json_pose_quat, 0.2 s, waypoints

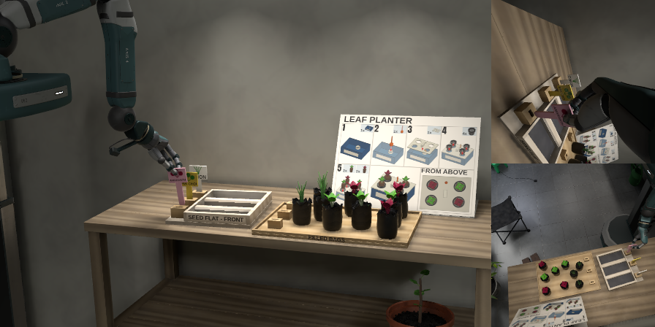R 287 443 152, 54 13 -83, -16 99 5, 0, tips 15 37 123, 21 52 125, 4 50 125. Base. Camera 1228 -1374 634, -36 91 -22, 93 36 -4
{"arm": {"position": [0.287, 0.443, 0.152], "rotation": [0.286, -0.072, 0.954, 0.045], "gripper": 0.000, "thumb": [0.015, 0.037, 0.123], "index": [0.021, 0.052, 0.125], "middle": [0.004, 0.050, 0.125]}, "base": [0.000, 0.000, 0.000]}

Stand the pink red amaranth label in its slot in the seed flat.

{"arm": {"position": [0.286, 0.443, 0.148], "rotation": [0.282, -0.075, 0.956, 0.034], "thumb": [0.016, 0.050, 0.119], "index": [0.021, 0.046, 0.122], "middle": [0.004, 0.045, 0.122]}}
